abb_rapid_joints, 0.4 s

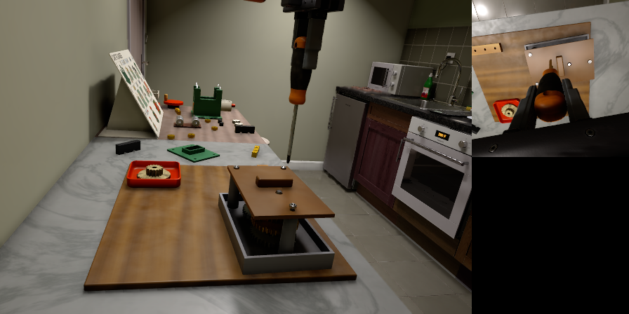R joints 5 7 67 -1 108 -23, 682 -58 320, -2 -1 -100, -31 95 -1, 33. Camera 775 509 334, 0 -95 -32, -100 -4 9
MoveAbsJ [5.0,6.5,66.7,-0.8,107.6,-23.3], vmax, fine, tool0;
g_MoveTo 33.0;

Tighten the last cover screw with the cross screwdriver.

MoveAbsJ [0.0,6.1,67.3,-1.1,106.7,-72.4], vmax, fine, tool0;
g_MoveTo 23.4;
